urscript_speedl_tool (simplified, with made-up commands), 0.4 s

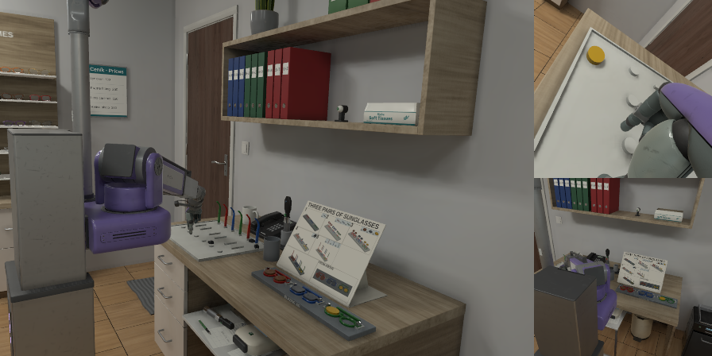R -349 560 1905, 1 100 -1, -28 1 96, 32, tips 15 13 123, 15 82 123, 6 36 87, -9 32 78, -18 32 70. Base. Camera 618, 1 15 99, 100 -4 0

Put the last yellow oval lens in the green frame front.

speedl(in_tool([0.113, 0.223, 0.005, 0.00, -0.01, -0.27]), a=5)
rq_move(169)
set_thumb([0.000, 0.000, 0.000])
set_index([0.000, 0.000, 0.000])
set_middle([0.000, 0.000, 0.000])
set_ring([0.000, 0.000, 0.000])
set_little([0.000, 0.000, 0.000])
set_base([0.000, 0.000, 0.000])
